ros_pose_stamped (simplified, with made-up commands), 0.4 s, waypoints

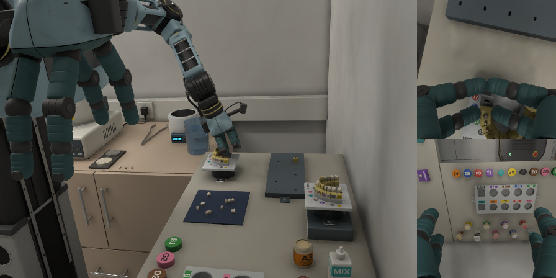R 341 -359 375, 0 0 -100, 0 100 0, 112, tips 19 -66 131, 19 66 131, -19 66 131, -19 -66 131. L 354 333 56, 36 11 -93, 22 -97 -3, 0, tips 19 7 108, 19 -7 108, -19 -14 109, -19 13 109. Base. Camera 541 -655 489, -24 90 -36, 97 23 -8
right_pose: {position: {x: 0.3410, y: -0.3592, z: 0.3747}, orientation: {x: -0.001, y: -1.000, z: -0.001, w: 0.001}}
right_gripper: {position: 0.1117}
right_thumb: {thumb_x: 0.0186, thumb_y: -0.0659, thumb_z: 0.1311}
right_index: {index_x: 0.0186, index_y: 0.0657, index_z: 0.1312}
right_middle: {middle_x: -0.0186, middle_y: 0.0657, middle_z: 0.1312}
right_ring: {ring_x: -0.0186, ring_y: -0.0658, ring_z: 0.1312}
left_pose: {position: {x: 0.3540, y: 0.3329, z: 0.0561}, orientation: {x: -0.976, y: -0.108, z: -0.188, w: 0.037}}
left_gripper: {position: 0.0000}
left_thumb: {thumb_x: 0.0186, thumb_y: 0.0069, thumb_z: 0.1084}
left_index: {index_x: 0.0186, index_y: -0.0071, index_z: 0.1082}
left_middle: {middle_x: -0.0186, middle_y: -0.0139, middle_z: 0.1091}
left_ring: {ring_x: -0.0186, ring_y: 0.0135, ring_z: 0.1090}
base: {forward: 0.0000, left: 0.0000, turn_left: 0.000}

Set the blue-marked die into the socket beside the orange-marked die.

right_pose: {position: {x: 0.3414, y: -0.3600, z: 0.3745}, orientation: {x: 0.000, y: -1.000, z: -0.001, w: 0.000}}
right_thumb: {thumb_x: 0.0186, thumb_y: -0.0658, thumb_z: 0.1312}
right_ring: {ring_x: -0.0186, ring_y: -0.0657, ring_z: 0.1312}
left_pose: {position: {x: 0.3541, y: 0.3328, z: 0.0534}, orientation: {x: -0.976, y: -0.108, z: -0.188, w: 0.037}}
left_thumb: {thumb_x: 0.0186, thumb_y: 0.0068, thumb_z: 0.1072}
left_index: {index_x: 0.0186, index_y: -0.0063, index_z: 0.1083}
left_middle: {middle_x: -0.0186, middle_y: -0.0117, middle_z: 0.1081}
left_ring: {ring_x: -0.0186, ring_y: 0.0113, ring_z: 0.1079}
base: {forward: -0.0001, left: 0.0002, turn_left: 0.000}
